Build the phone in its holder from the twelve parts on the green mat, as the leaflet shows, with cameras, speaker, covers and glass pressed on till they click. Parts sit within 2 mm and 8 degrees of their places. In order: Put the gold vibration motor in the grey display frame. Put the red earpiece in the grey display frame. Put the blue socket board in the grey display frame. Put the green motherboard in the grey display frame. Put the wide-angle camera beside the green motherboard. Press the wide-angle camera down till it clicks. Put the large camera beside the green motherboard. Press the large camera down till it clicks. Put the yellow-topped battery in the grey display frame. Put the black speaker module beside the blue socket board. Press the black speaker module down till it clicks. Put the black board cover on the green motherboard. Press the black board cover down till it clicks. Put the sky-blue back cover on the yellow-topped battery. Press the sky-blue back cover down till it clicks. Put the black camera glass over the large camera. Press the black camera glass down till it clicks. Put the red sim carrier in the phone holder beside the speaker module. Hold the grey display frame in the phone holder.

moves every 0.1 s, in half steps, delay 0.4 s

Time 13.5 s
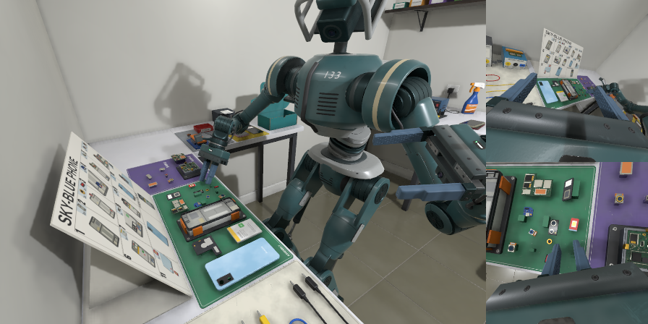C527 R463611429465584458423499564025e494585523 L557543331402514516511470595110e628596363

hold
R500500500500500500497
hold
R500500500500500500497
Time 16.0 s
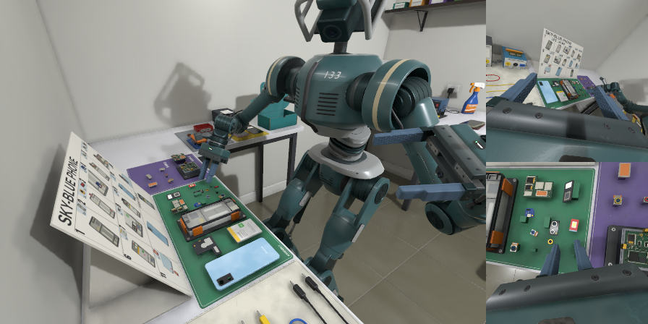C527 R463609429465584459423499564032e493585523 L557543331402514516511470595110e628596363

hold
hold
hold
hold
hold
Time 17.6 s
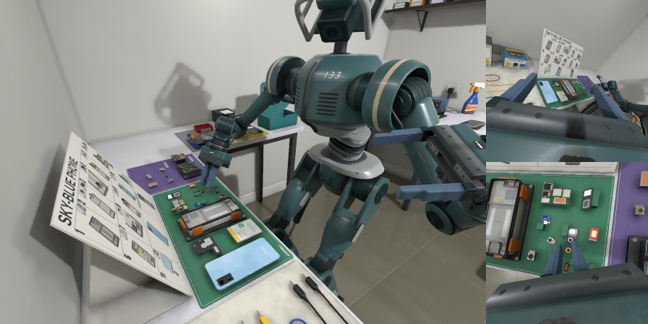C527 R466609419466584458422499563018e491588512 L557543331402514516511470595110e628596363

R500506500
R498512499
R498514499
R500514500
R500510500
R500506500
hold
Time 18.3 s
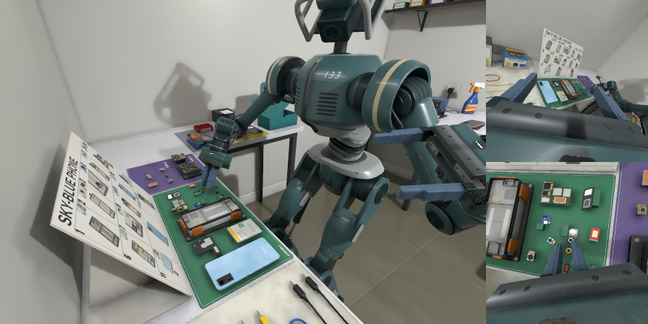C527 R466610419466584458422499563018e492588512 L557543331402514516511470595110e628596363

hold
R500500500499500502497
R500500500499500502496
hold
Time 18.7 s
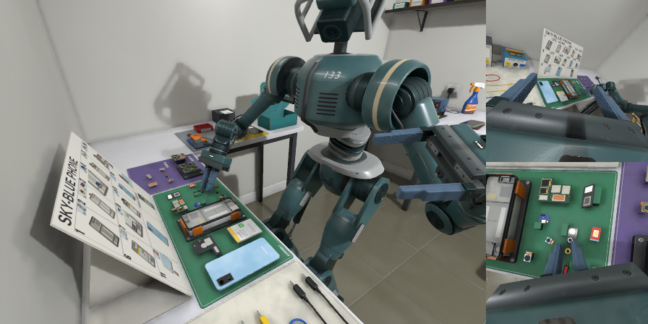C527 R466612419466584458422499563018e492589512 L557543331402514516511470595110e628596363

hold
hold
hold
hold
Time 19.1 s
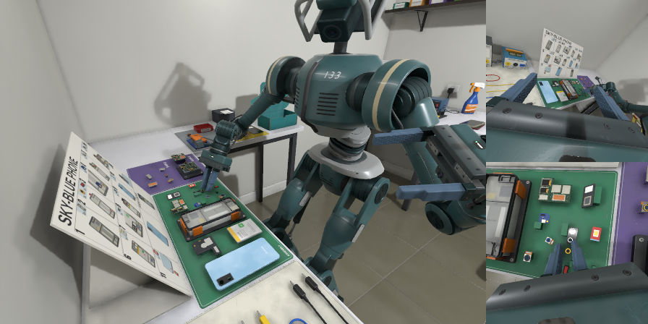C527 R466612419465584458422499563018e492589513 L557543331402514516511470595110e628596363

R500500500500500500497
hold
R500500500500500500497
hold
hold
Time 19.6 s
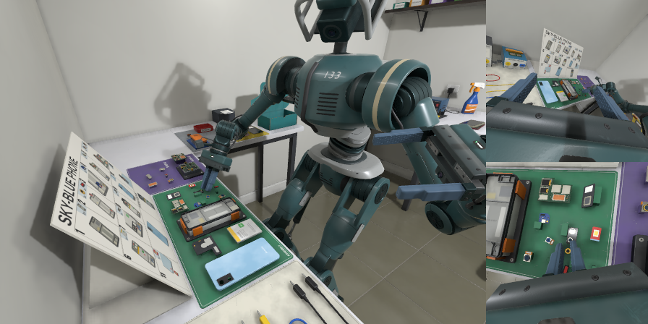C527 R466612419465584458422499563011e492589513 L557543331402514516511470595110e628596363

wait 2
R500496500
R500490500
R503480497
R510472488
R523468471
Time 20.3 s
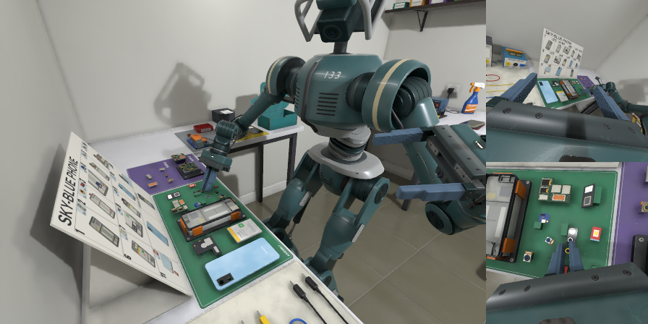C527 R466612419465584458422499563010e492589513 L557543331402514516511470595110e628596363

R537468453
R545472440
R548482437e483492430
R548490439e474478440
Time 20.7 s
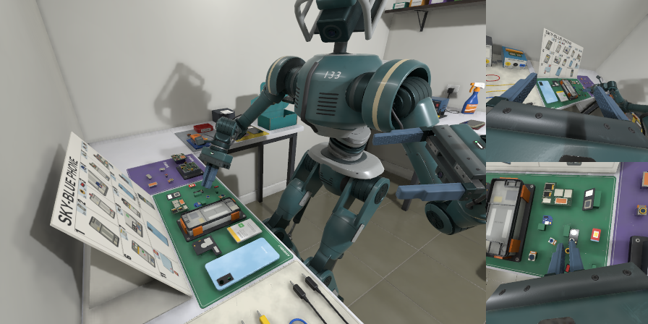C527 R466608418465583458422499563010e491588511 L557543332402514516511470595110e628596363

R544496444e472472446
R537502453e478474454
R530504463e484478464
R520504477500498500500e490484478
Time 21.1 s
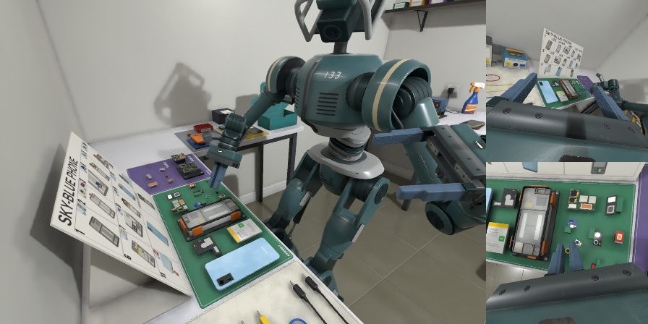C527 R476603406465583458422499563010e489589496 L557543331402514516511470595110e628596363

R510506486e493488489
Re495494496
hold
R500500500
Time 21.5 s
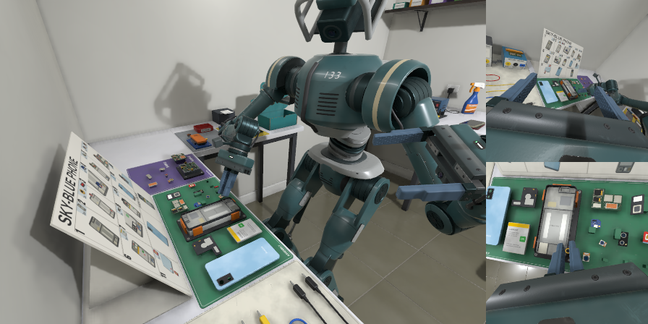C527 R484603395465583458422499563010e484583486 L557543331402514516511470595110e628596363

hold
hold
hold
hold
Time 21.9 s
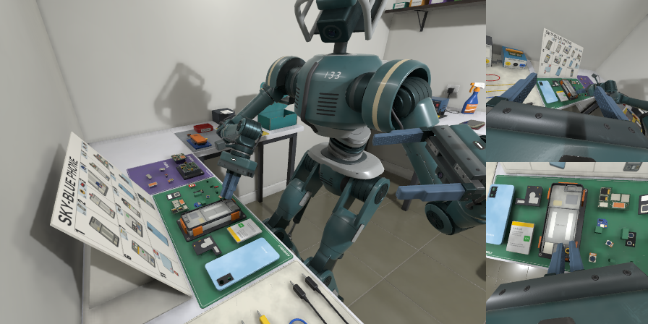C527 R485603394465584458422499562010e483581484 L557543331402514516511470595110e628597363

R500504500
R498506499
R498506499
R500504500
hold
R500500500498500499505
hold
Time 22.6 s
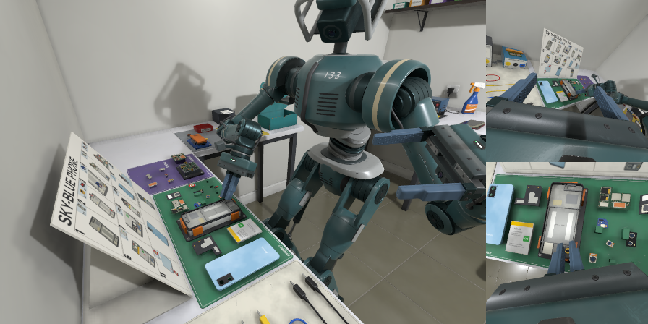C527 R485604394465584458422499562010e483582484 L557543331402514516511470595110e628596363

hold
hold
hold
hold
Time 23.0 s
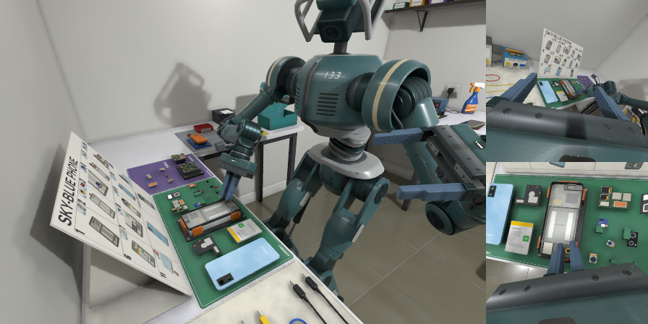C527 R485605394465583457422500562015e483582485 L557543331402514516511470595110e628596363

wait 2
R500498500
R499494502500502500500
R496490513500508500500e490488505
R489490530500516500500e478476516
R478494558499528502500e467464540
R468500584499536502500e465456561
R464506593499538502500e477468570
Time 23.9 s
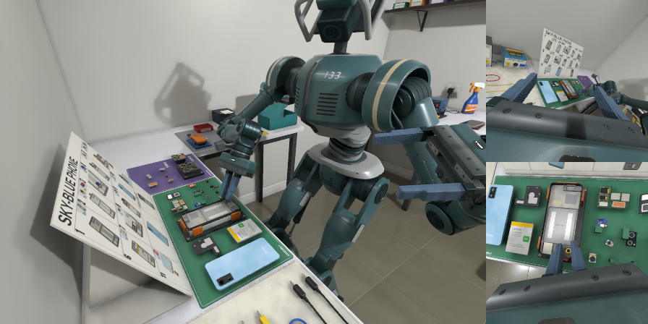C527 R485604394465583457423500563015e483582485 L557543331402514516511470595110e628596363

R464512592499536502500e486472569
R471520577499530502500e495482559
R478524560499526502500e503496545
R487524536500518500500
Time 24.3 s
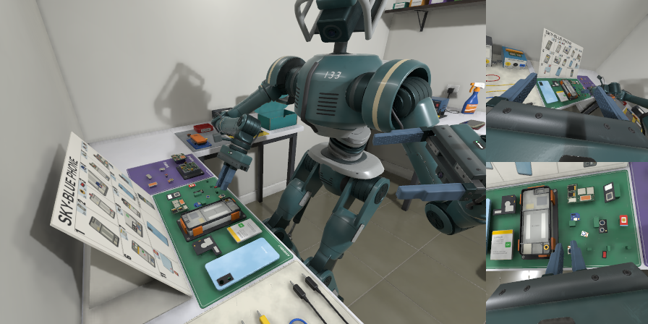C527 R480603408455583466438499579015e477575493 L557543331402514516511470595110e628596363

R493518515500512500500
R499512504
hold
R500500500
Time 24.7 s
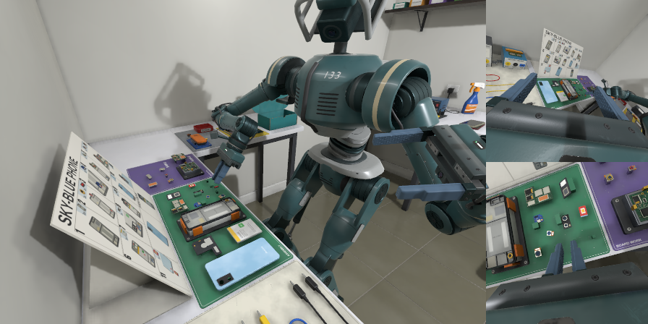C527 R474607424448582475457500590015e476571506 L557543332402514516511470595110e628596363

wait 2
R498506499
R498512501
R498514501
R500514500
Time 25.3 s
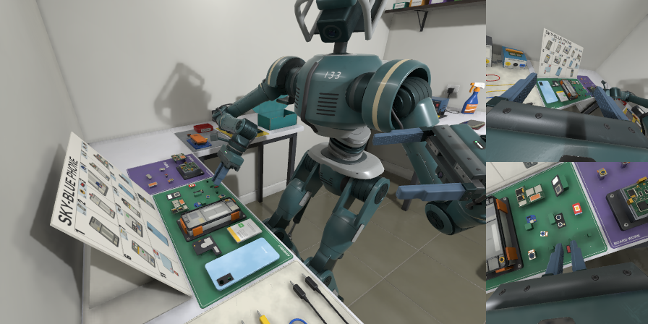C527 R474609425447582477460500592015e477572507 L557543331402514516511470595110e628596363

R501510498501500498500
R500506500
hold
hold
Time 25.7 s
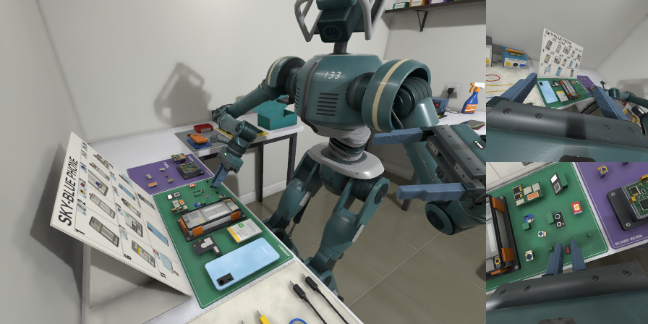C527 R473611425447582477460500592015e477573508 L557543332402514516511470595110e628596363

R500502500500500500497
R500502500500500500496
R501502498500500500500
R501502498500500500497
hold
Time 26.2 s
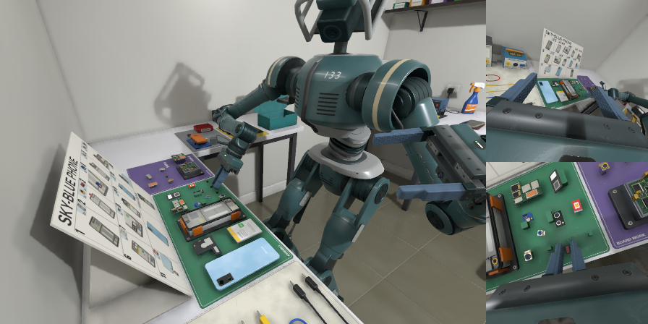C527 R473612425448582477460500592015e478573508 L557543331402514516511470595110e628596363

hold
hold
hold
R500488500
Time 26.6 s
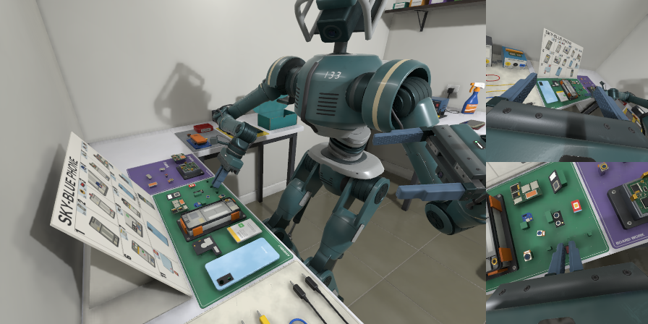C527 R473612425447582478460499592009e478573507 L557543332402514516511470595110e628596363

R501476498500498500500
R500474494500488500500
R496478486500476500500
R490480470500460500500
R487480452500448500500
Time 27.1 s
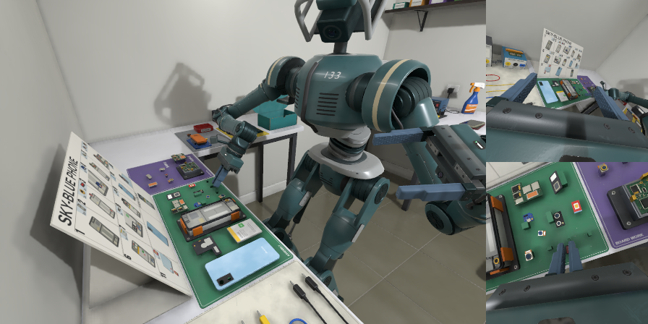C527 R473611425447582477460500592009e477573507 L557543331402514516511470595110e628596363

R484484441500444500500
R484486435498444499500
R483490432498442499500
R483492430500442500500
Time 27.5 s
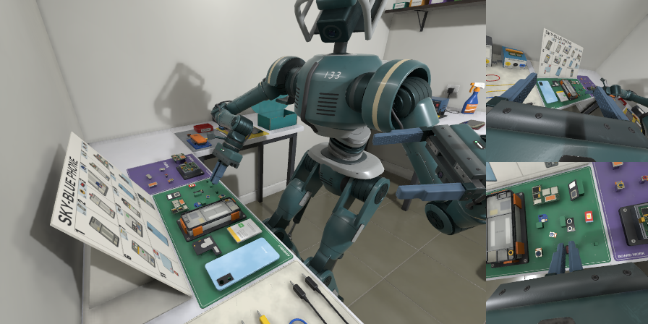C527 R472606420454582466440499580009e475569509 L557543332402514516511470595110e628596363

R483494430500444500500e483472466
R483494430500444500500
R481494432498442501500
R483498432498442501500
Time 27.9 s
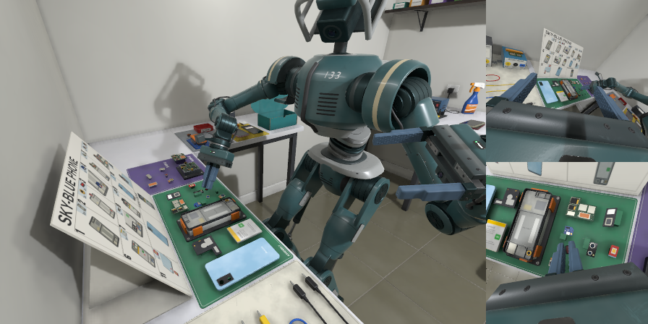C527 R468604406472582450412500548009e472564508 L557543332402514516511470595110e628596363

R484498435500442500500
R485498437500442500500
R486500443499444502500
R487504452499450502500
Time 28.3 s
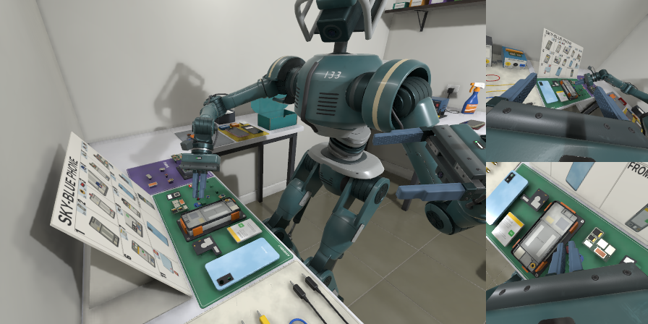C527 R464603391495582443400500508009e469558498 L557543331402514516511470595110e628596363

R491504466500458500500
R496504480498466499500
R497502489498478501500
R499502496499488502500
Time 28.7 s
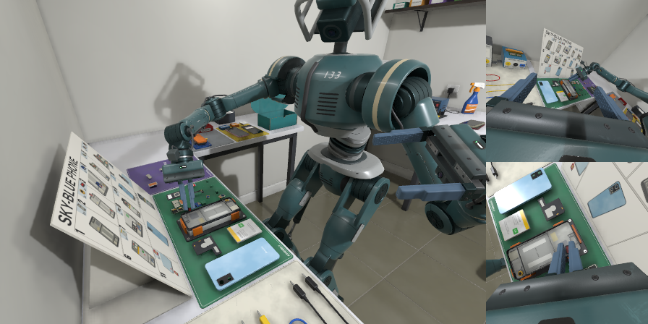C527 R461603377519582446406500466009e470557481 L557543331402514516511470595110e628596363

R500502500500494500500
R499500502500498500500
R500500500
hold
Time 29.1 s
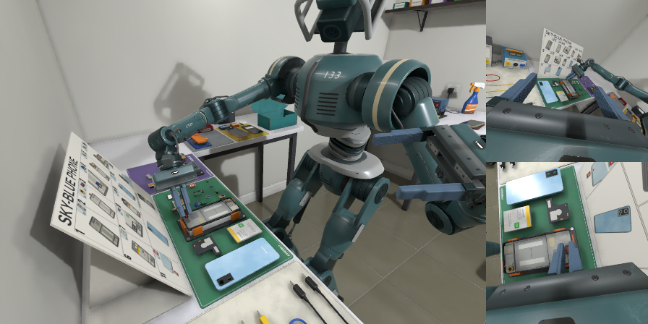C527 R460603373530582451415499447009e473556469 L557543331402514516511470595110e628596363

hold
hold
hold
R498506501
R496510501502500501500
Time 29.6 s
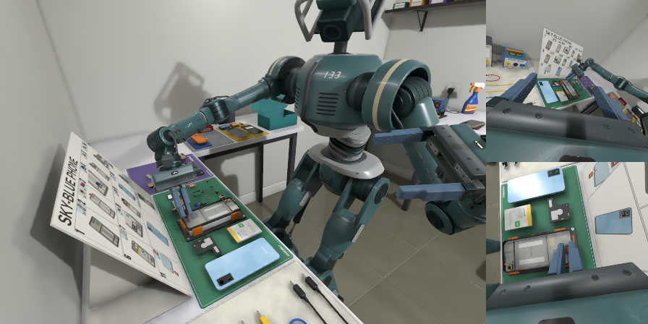C527 R460604373531582452416499445009e473555468 L557543331402514516511470595110e628596363

R498508501
R500504500
hold
R500502500500502500505
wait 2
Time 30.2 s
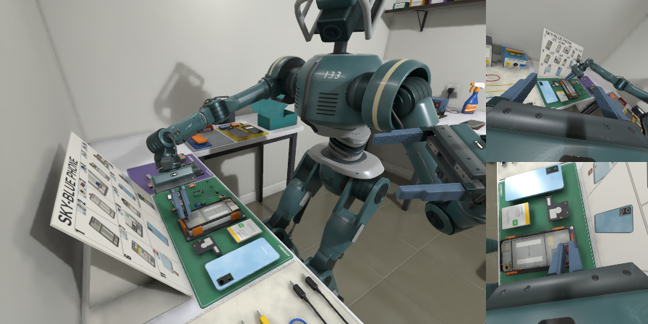C527 R459605373531582452416500445009e473556467 L557543331402514516511470595110e628596363

hold
hold
hold
hold
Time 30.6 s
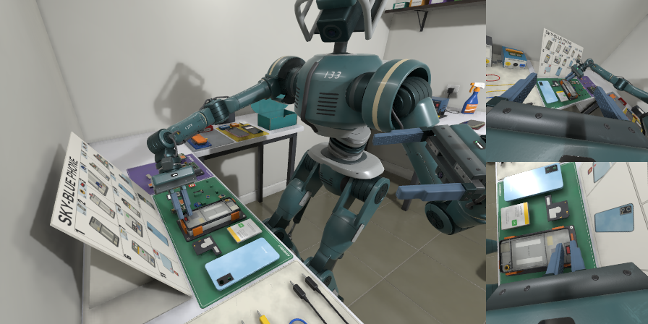C527 R459605373530582452416500446014e473556468 L557543331402514516511470595110e628596363

hold
R500496500 L483506501500500500460
R499494502500500500540 L461514505500500500460
R498490514500504500540 L436524512500500500460
R497488532500510500540 L417530519500500500460
R492488562500514500540 L408534527500500500460
R491488585500516500540 L407538533500500500460
R490488597500516500540 L411538540498498499467
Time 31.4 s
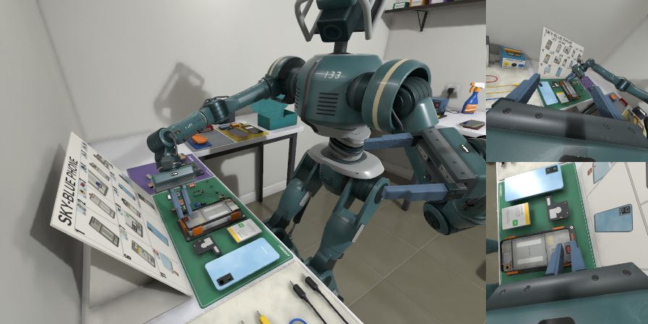C527 R459604374530582452416500446019e473556468 L551545332402514516511470595095e627597363

R491488600500514500533 L413538545499496496500
R491490600501514498500 L416540550500492487500e464512508
R489490599501514498500 L417542552498488480500e456510499
R490492597500514500500 L423542556496486478500e449510497
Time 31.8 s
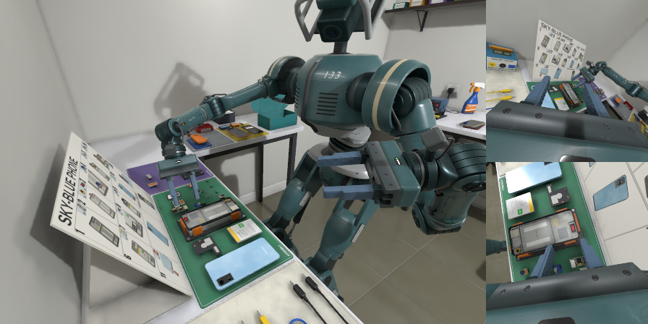C527 R458602388524582449410499456055e469556484 L531553338402514516512470595059e621600365

R491492600500512500500 L425542557497486476500e437510502
R491490600501514498500 L428542560499486477500e427510514
R489490599501514498500 L430544560499486477500e422510523
R491494593500514500500 L432544561497486476500e420508530
